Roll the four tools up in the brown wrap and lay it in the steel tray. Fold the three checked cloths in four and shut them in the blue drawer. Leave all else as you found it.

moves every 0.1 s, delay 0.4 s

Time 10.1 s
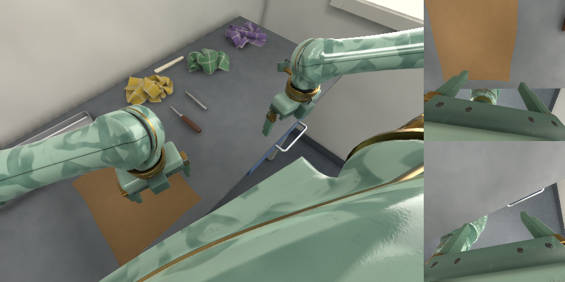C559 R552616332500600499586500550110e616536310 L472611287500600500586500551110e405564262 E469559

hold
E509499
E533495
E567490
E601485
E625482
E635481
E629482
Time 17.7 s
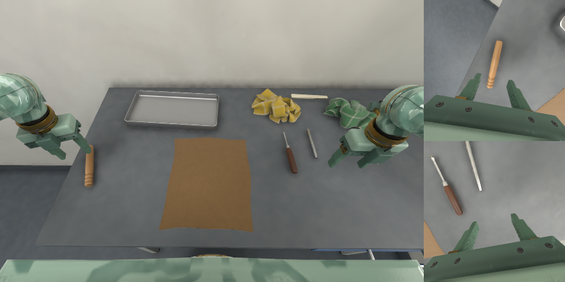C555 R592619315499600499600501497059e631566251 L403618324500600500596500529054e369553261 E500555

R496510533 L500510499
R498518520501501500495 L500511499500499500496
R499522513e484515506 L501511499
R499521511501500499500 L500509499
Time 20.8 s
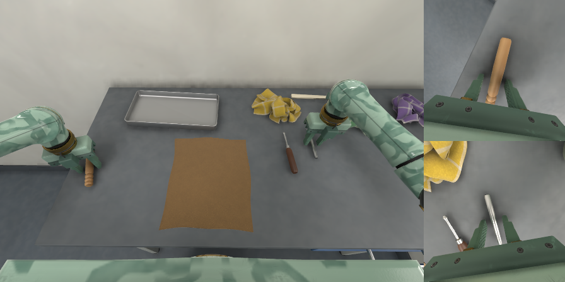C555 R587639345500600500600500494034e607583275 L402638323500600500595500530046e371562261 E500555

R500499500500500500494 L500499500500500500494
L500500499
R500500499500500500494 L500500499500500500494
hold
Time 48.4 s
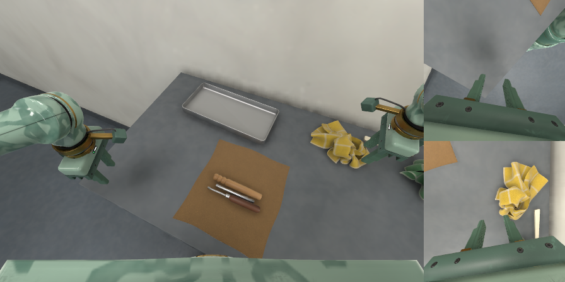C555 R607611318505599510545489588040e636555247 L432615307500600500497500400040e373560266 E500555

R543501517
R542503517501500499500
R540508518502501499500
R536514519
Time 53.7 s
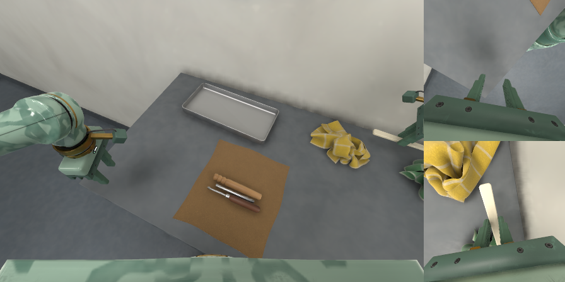C555 R645621334506599511547488587018e630565257 L432615307500600500497500400040e373560266 E500555

R453499480
R453500480
R456500481
R458500481
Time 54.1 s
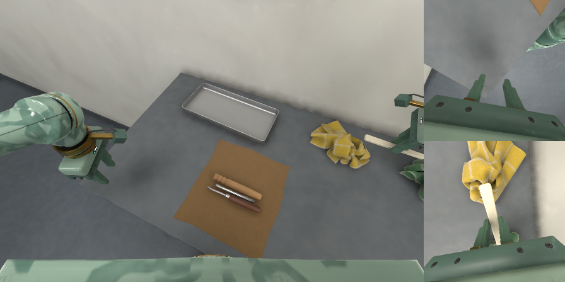C555 R629616324506599511547488587018e635557246 L432615307500600500497500400040e373560266 E500555

R463500484
R470500487
R482500493
hold
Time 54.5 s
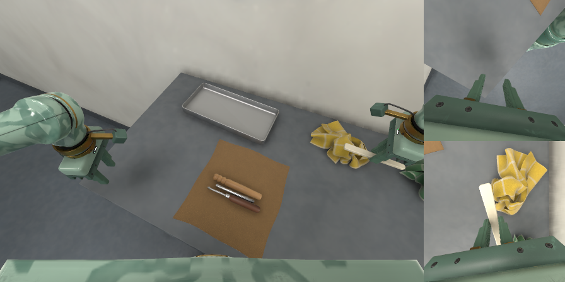C555 R610615316505599511547488587018e636554244 L432615307500600500497500400040e373560266 E500555

hold
hold
B499501496
B496506485
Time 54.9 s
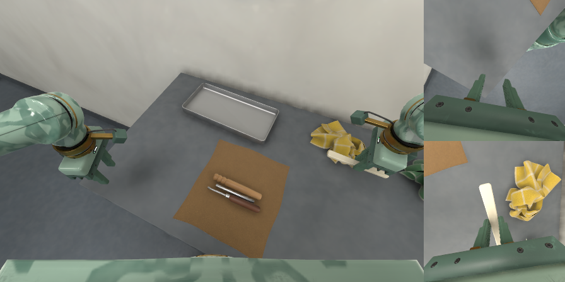C555 R598615311505599511547488587018e636556245 L432615307500600500497500400040e373560266 E500555

B491513470
B487519455
B484524442
B482528432
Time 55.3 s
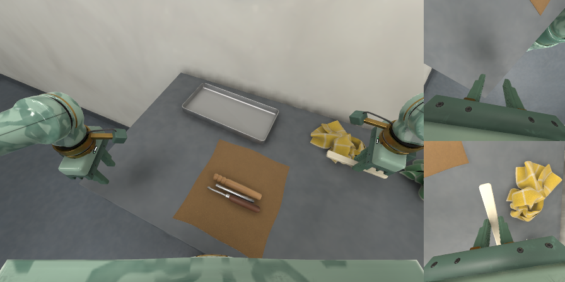C555 R598616311505599510547489587018e636556245 L432615307500600500497500400040e373560266 E500555

B481530427
B481530427
B482528431
B484525439
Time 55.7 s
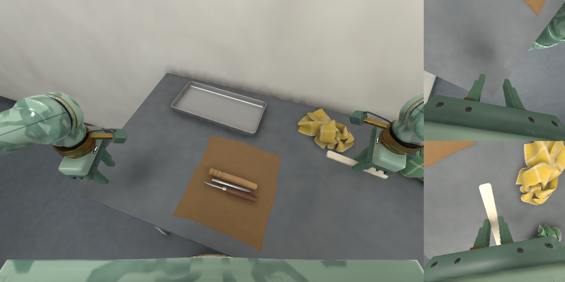C555 R598615311505599510547489587018e636556245 L432615307500600500497500400040e373560266 E500555

B487521451
R500500500 B490514466
B495507482
hold
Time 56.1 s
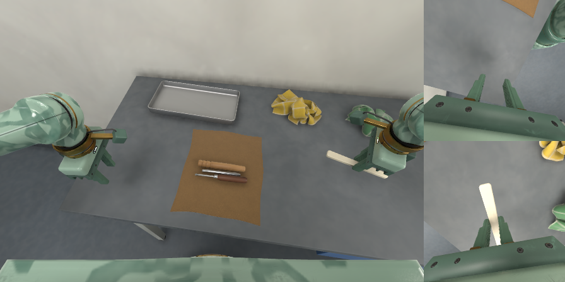C555 R598615311505599511547489587018e636556245 L432615307500600500497500400040e373560266 E500555

hold
hold
hold
hold
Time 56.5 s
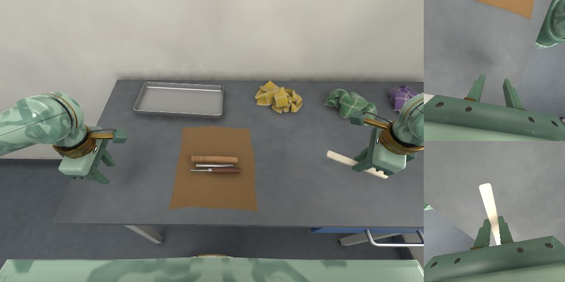C555 R598615311505599511547488587018e636556245 L432616307500600500497500400040e373560266 E500555

hold
R483501502500497500500 L505501498
R465502504500494500500 L509502495
R454503505500493500500 L513502494
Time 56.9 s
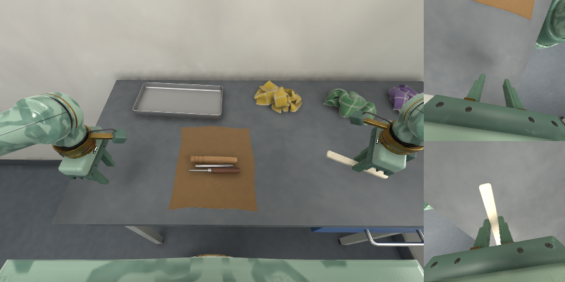C555 R598615311505599510547489587018e636556245 L432615307500600500497500400040e373560266 E500555

R453503505500492500500 L514502493
R452503505500492500500 L515503493
R452503505500492500500 L515503492
R452503506500492500500 L516502492
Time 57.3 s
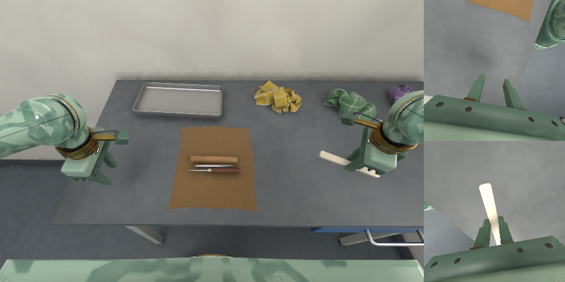C555 R591616312504599511544489589018e633562249 L433616306500600500497500400040e373561267 E500555

R452503506500492500500e469521531 L516502492
R452503505500492501500e467519529 L516503493
R452503505500492501500e466516528 L515503493
R452502505500492500500e465512528 L515503493
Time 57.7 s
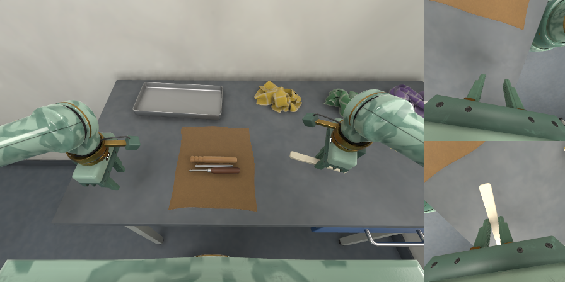C555 R571617314503599511534489594018e624573261 L440617304500600500497500400040e376564270 E500555

R452502505500492500500e463510527 L515502493
R452502505500492500500e463509524 L515502492
R452503505500492501500e461508521 L515503492
R452503505501492501500e460507519 L514503493
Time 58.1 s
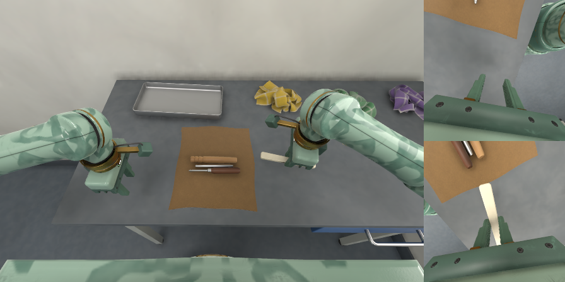C555 R552619317502599511522489597018e611581274 L446619301500600500497500400040e379567273 E500555

R453503505501492501500e459507516 L513502493
R453503505500494500500e457506513 L512501494
R453505505500496500500 L511502494
R458512505 L511502495
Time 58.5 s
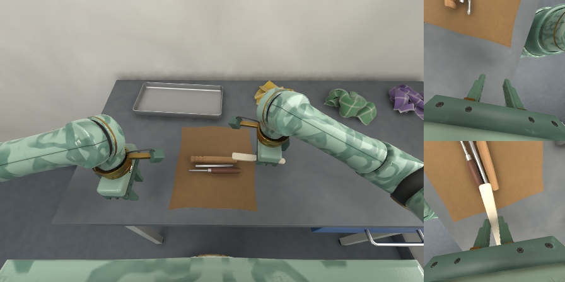C555 R531620319501599511511489599018e595584284 L452620298500600500497500400040e384569277 E500555

R466519504501499501500 L510502495
R480524502 L510501495
R493526500 L508501496
R500518499 L505500497
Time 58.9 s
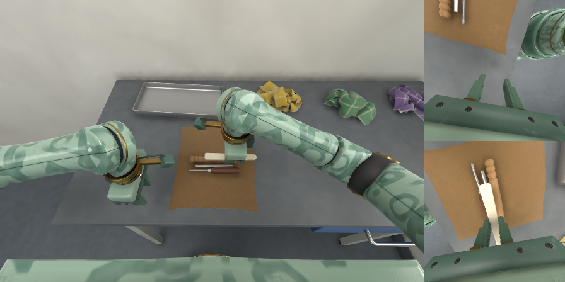C555 R512622321501599511502489599018e577586291 L458621295500600500497500400040e387572280 E500555

L502500499
hold
hold
R500502500
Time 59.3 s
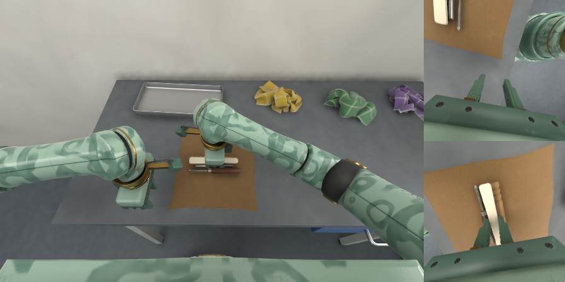C555 R502631323500599511501489599018e567591288 L461622293500600500497500400040e391573282 E500555

R500503499e498504497
R500502499
hold
hold
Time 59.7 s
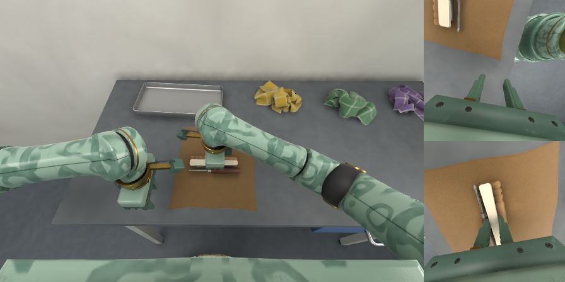C555 R502633322500599512501488599018e568592287 L462622293500600500497500400040e391574282 E500555

R500500500500500500510
R500500499500500500508
hold
hold
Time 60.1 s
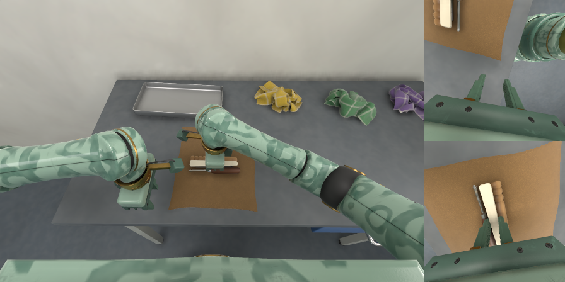C555 R502633322500599512501488599018e567593286 L462622293500600500497500400040e391573282 E500555

hold
hold
hold
hold
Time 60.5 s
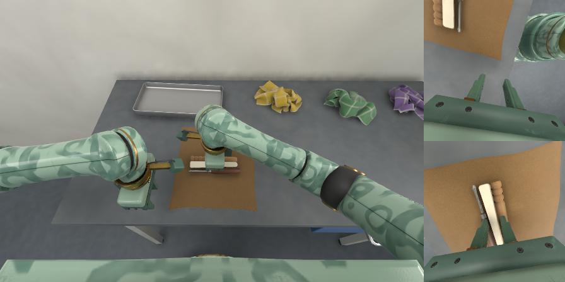C555 R502633322500599512501488599026e567593286 L462622293500600500497500400040e391573282 E500555

hold
R503485495499500500500 L512501501
R507472489497500500504 L523503502
R514475477497501500500 L531505502
R521488465496501500503 L533506502500499500497
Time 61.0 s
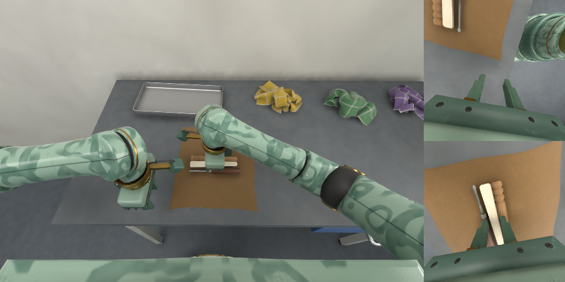C555 R502633322500599511501489599026e567593286 L462622293500600500497500400040e391573282 E500555

R524497458496501499500 L533506502e533511514
R525501457496500499503 L531507502e531512510
R523507459495500500500 L525512502
R521512464495500500500e523509480 L519516501
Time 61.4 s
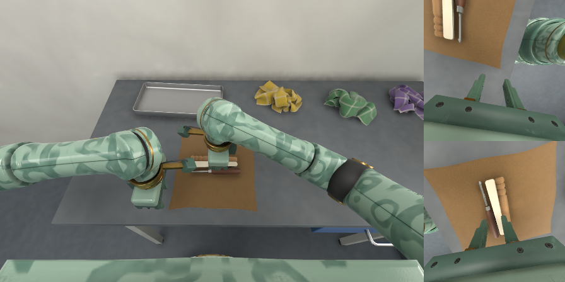C555 R505626317500600509502491600030e571590289 L470623294500600500497500400040e398576287 E500555

R514519475496501499500e513514477 L511518500
R507523487 L504517500
R502516495498500499500 L500511500
R501506499 L499504500
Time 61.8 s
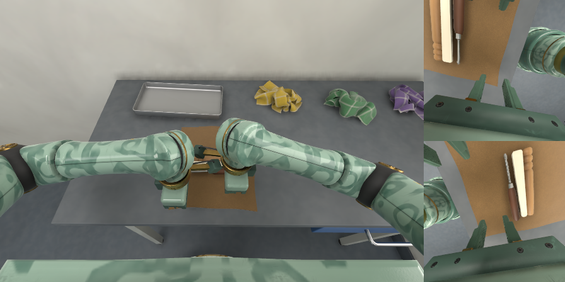C555 R514626301499600504502496600036e584590285 L482627295500600500498500400037e411580292 E500555

hold
hold
R500504500 L500504502
R500508502 L500509505
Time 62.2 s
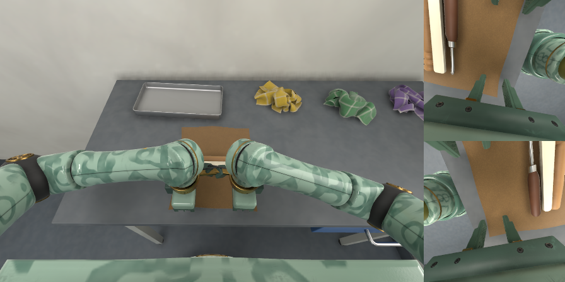C555 R518634294500600500503500600036e587595277 L485634295500600500498500400037e414585289 E500555

R500511503 L500511507
R500510503 L501509506
R500506501 L500505504
L500502501
